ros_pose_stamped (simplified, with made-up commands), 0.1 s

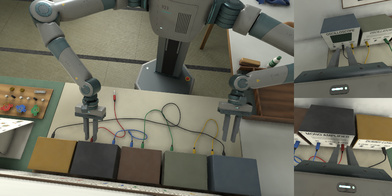R 775 -228 62, 69 11 -72, 13 -99 -2, 28. L 597 390 112, 80 16 -57, 19 -98 0, 28. Camera 865 76 925, -39 -12 -91, -30 95 1
right_pose: {position: {x: 0.7755, y: -0.2282, z: 0.0618}, orientation: {x: -0.925, y: -0.056, z: -0.373, w: 0.036}}
right_gripper: {position: 0.0276}
left_pose: {position: {x: 0.5974, y: 0.3900, z: 0.1116}, orientation: {x: -0.883, y: -0.084, z: -0.460, w: 0.046}}
left_gripper: {position: 0.0276}

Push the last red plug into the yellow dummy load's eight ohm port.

right_pose: {position: {x: 0.7573, y: -0.2282, z: 0.0908}, orientation: {x: -0.943, y: 0.074, z: -0.324, w: 0.018}}
left_pose: {position: {x: 0.5972, y: 0.3904, z: 0.1116}, orientation: {x: -0.883, y: -0.084, z: -0.460, w: 0.045}}
